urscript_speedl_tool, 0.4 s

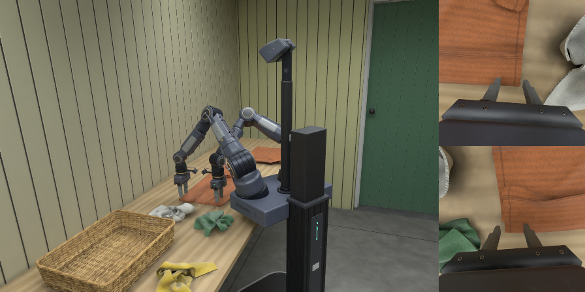R -40 765 1613, 0 100 0, 40 0 92, 50. L -249 765 1701, 0 100 0, -40 0 -92, 48. Base. Camera 1612, -1 28 96, 100 5 0

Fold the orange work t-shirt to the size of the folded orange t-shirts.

speedl(in_tool([0.007, -0.026, 0.042, -0.21, 0.01, 0.00]), a=5) # right
rq_move(140) # right
speedl(in_tool([-0.004, 0.026, 0.043, 0.22, 0.01, 0.00]), a=5) # left
rq_move(143) # left
set_base([0.000, 0.000, 0.000])
